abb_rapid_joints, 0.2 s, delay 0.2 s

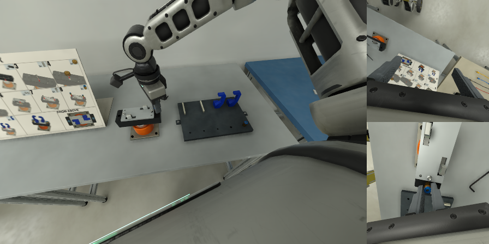R joints 115 17 -124 99 113 -62 150, 422 -56 127, -1 0 -100, 99 16 -1, 15. L joints 2 142 16 78 141 -111 5, 324 393 495, 0 0 -100, 0 100 0, 110. Torso joints 455. Base. Head -23 54. Camera 107 -28 458, 54 -23 -81, -39 -92 0
T_ROB_R: MoveAbsJ [115.3,16.8,-124.0,99.4,112.9,-62.5,150.2], vmax, fine, tool0;
T_ROB_R: g_MoveTo 14.9;
T_ROB_L: MoveAbsJ [2.0,141.6,15.7,78.3,141.0,-110.9,4.9], vmax, fine, tool0;
T_ROB_L: g_MoveTo 110.0;
Set_torso [455.2];
Set_base [0.0,0.0,0.0];
Set_head [-23.0,54.4];

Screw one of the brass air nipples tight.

T_ROB_R: MoveAbsJ [115.5,16.5,-124.2,99.5,112.5,-62.3,151.1], vmax, fine, tool0;
T_ROB_R: g_MoveTo 26.9;
Set_head [-22.8,54.3];
